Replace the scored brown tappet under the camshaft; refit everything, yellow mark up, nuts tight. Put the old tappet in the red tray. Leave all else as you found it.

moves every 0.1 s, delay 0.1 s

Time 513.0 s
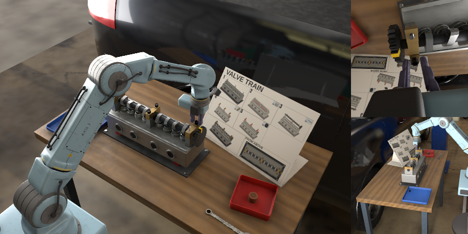C540 R521714498500600500406500534021e457635455

R500500505499444500500
R499500505499445500500e511502489
R498500505500445500500
R498500503500445500500
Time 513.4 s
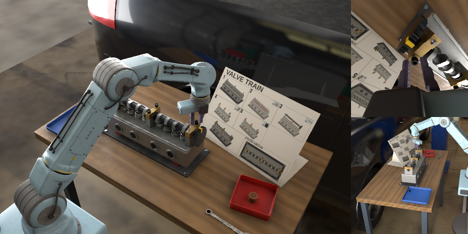C540 R521714500500600500408500462021e460636452

R496500503499445500500
R495501503499445500500
R495500502499444500500
R495499500500444500500
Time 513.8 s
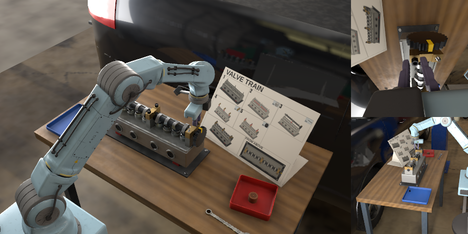C540 R519714501500600500466500406021e463636448

R495500499500444500500e509500487
R496500498499445500500e509501486
R496500498499446500500
R496500497500445500500
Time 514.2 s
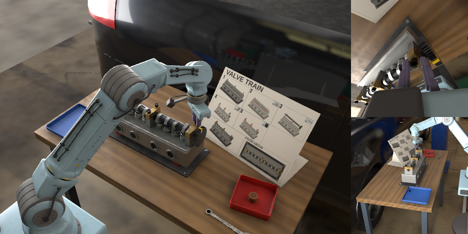C540 R517714501500600500548500412021e466636442

R497500495500444500500
R498501495500446500500
R499501496500447500500
R500500495500447500500
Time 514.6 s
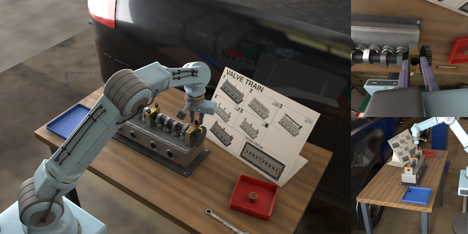C540 R516714499500600500599500486021e470636436

R501500495499448500500e510504488
R502500496499448500500e511506488
R503500496500449500500
R503500497500455500500
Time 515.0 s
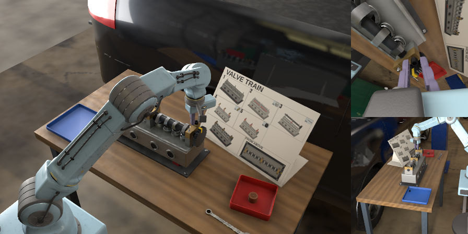C540 R516714497500600500579500561021e474638431

R503500500500470500500
R503500502500483500500
hold
hold
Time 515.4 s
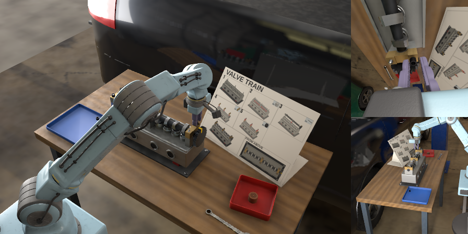C540 R518714497501600500549500587021e476639430

R500500500500500500479
hold
hold
R500500500
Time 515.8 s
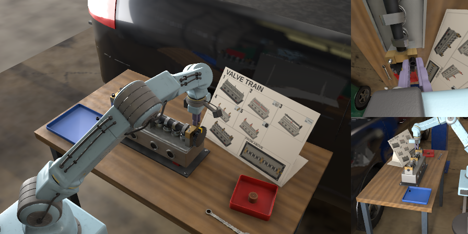C540 R518714497501600500549500587013e476639430

hold
hold
R500500500500502500500
R499500500500518500500
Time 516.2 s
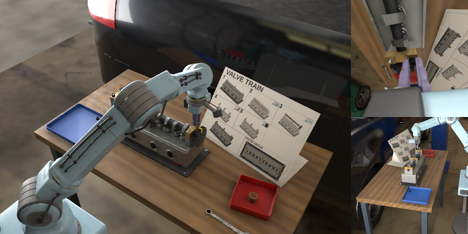C540 R518714497501600500549500587012e476639431

R498500501500539500500
R498500502500550500500
R498500503500552500500e494497508
R499500503501553500500
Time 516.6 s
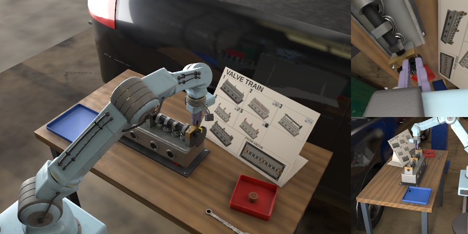C540 R517714498500600500584500555012e473638433

R500500503501552500500
R500500503500552500500
R501500503500552500500
R502500503500552500500
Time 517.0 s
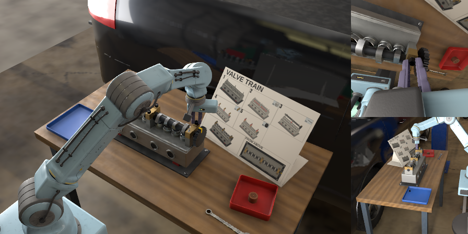C540 R517714499500600500595500469012e469636438

R502500503500553500500
R503500503500554500500
R504500502500555500500e495500509
R504500501501555499500
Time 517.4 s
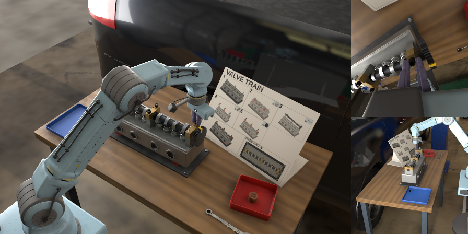C540 R518714500500600500542500409012e466636443

R504500501501555499500
R504501500500555500500
R504501499500555500500
R504501499500554500500
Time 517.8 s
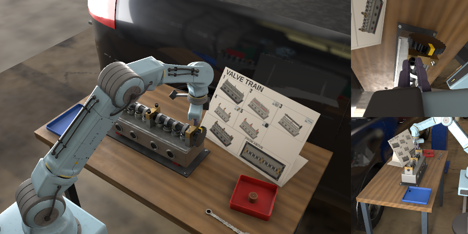C540 R519714500500600500461500408012e462635448

R503501498501554500500
R503501498501555500500e493500507
R503501497500556500500
R502501497500557500500
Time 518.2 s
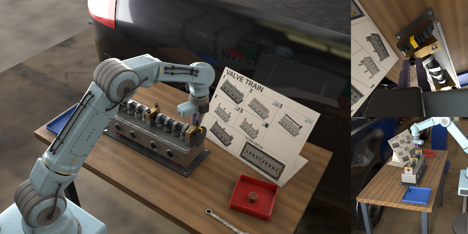C540 R520714499500600500406500466012e459635452

R501501497500557499500
R500501497500558499500
R500501497500558500500e491500510
R499501498500559500500
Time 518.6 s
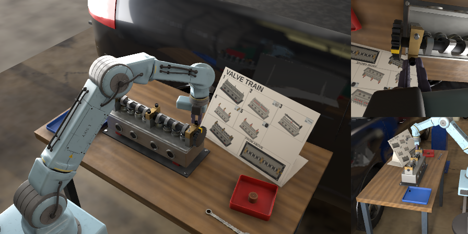C540 R520714498500600500413500550012e455635457

R499501499500544499500
R500501500500522499500
R500501500
hold
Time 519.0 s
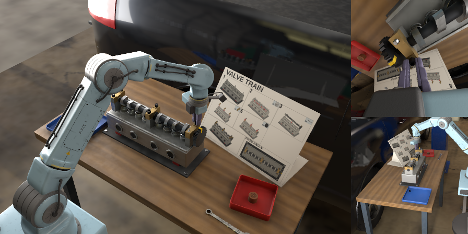C540 R519714497500600500450500586012e452635460

hold
R501501500500500500510
R501501500500500500509
R500500500
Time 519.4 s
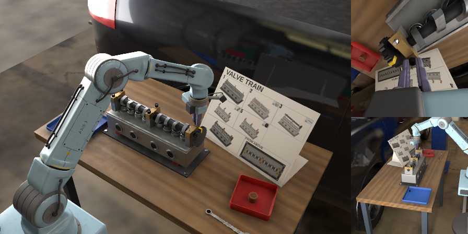C540 R519714497500600500450500586020e452636460

hold
R501500500500496500500
R502500498500491500500
R503500498500478500500
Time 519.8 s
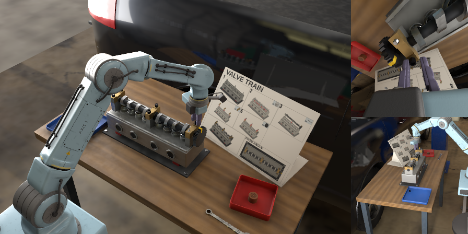C540 R519714497500600500447500585021e452635460

R504499501500460500500
R504500504500449500500
R502500504500445500500
R501500504500445500500e512501487
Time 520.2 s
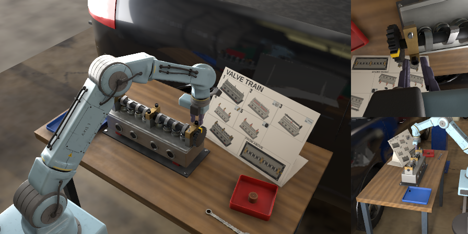C540 R521714498500600500407500537021e457635455

R500500505500445500500e512501488
R499500505499444500500e510501490
R498500505499445500500
R498500504500445500500
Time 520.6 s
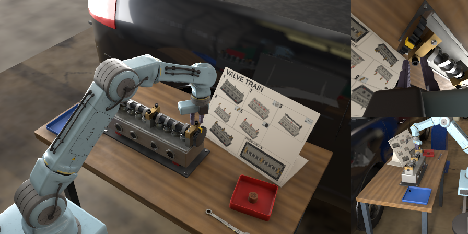C540 R521714500500600500406500465021e460636452

R497500503500445500500
R495500502499445500500
R495500502499445500500
R495500501500445500500
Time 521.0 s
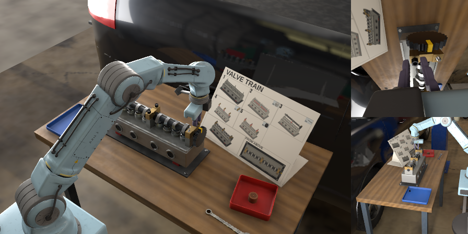C540 R519714501500600500463500407021e463636448

R495500499500445500500e508500487
R495500498499445500500e509501486
R496500498499444500500
R496500497500444500500
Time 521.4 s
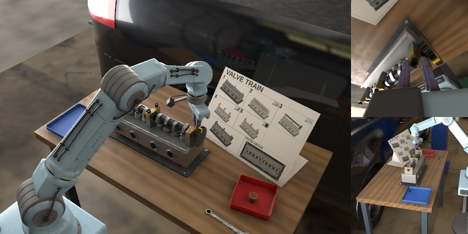C540 R517714501500600500553500415021e467636441

R497500496500445500500
R498500495500445500500
R499501496500446500500
R500500495500448500500
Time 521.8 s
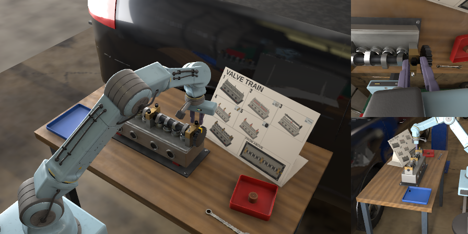C540 R516714499500600500599500483021e470636436

R500500495499448500500
R501500495499448500500e510505488
R502500496500448500500e512506487
R504500497500452500500e512508488
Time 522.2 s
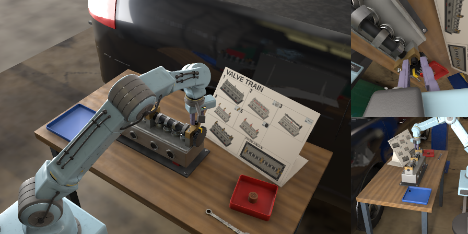C540 R516714497500600500582500558021e474638431

R503500500500467500500e510508493
R503500502500482500500
R502500501500492500500
hold
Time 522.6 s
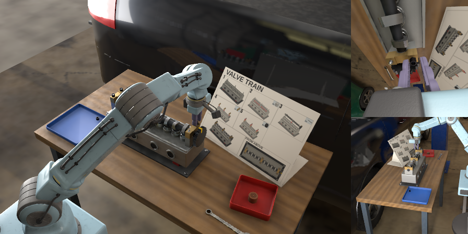C540 R518714497501600500550500587021e477640429

R500500500
hold
R500500500500500500479
hold
hold
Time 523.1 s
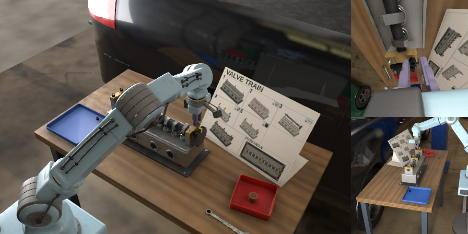C540 R518714497501600500549500587018e477640429

hold
hold
hold
R499500500500505500500
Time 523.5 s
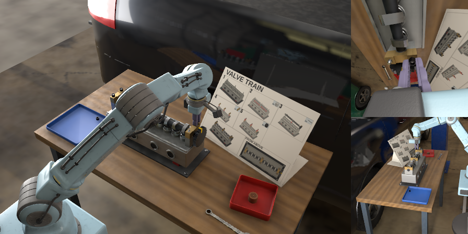C540 R518714497501600500549500587012e477640430

R499500501500523500500
R498500501500541501500
R498500502501550500500
R499500503500551500500
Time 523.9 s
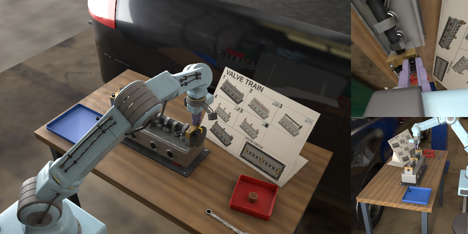C540 R517714497500600500575500566012e475639431

R499500503500552500500
R500500503500553500500e494497508
R501500504500553500500
R502500503500552500500
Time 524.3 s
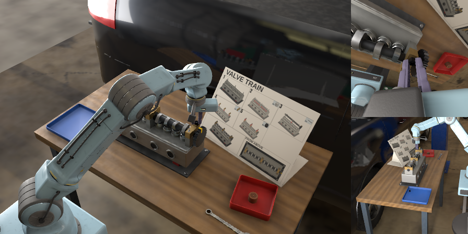C540 R517714499500600500599500484012e471637436

R502500503500552499500
R503500503500553499500
R503500503500555499500
R504500502500555500500e494499509
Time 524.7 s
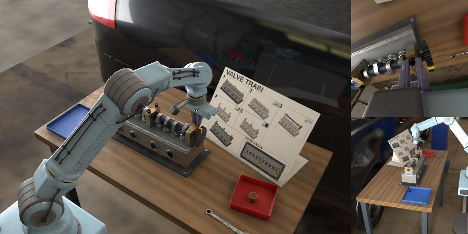C540 R517714500500600500565500424012e468636440

R504500501501554500500e495500508
R504500501500554499500e494500509
R504500500500555499500e493500510
R505500499501555500500e492499510
